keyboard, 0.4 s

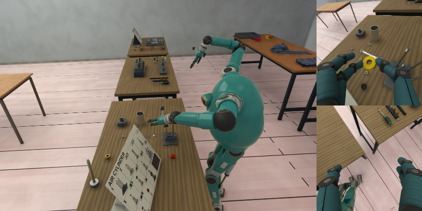R 298 596 1713, -37 91 21, 48 -1 88, 126, tips 0 -75 146, 12 74 147, -12 74 147. L -42 748 1056, -50 58 65, 86 22 47, 36, tips 0 23 147, 12 -41 146, -12 -20 148. Base. Camera 940, -2 51 86, 100 3 0

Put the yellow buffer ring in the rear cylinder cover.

L> d35 r14 w7 e12 x15
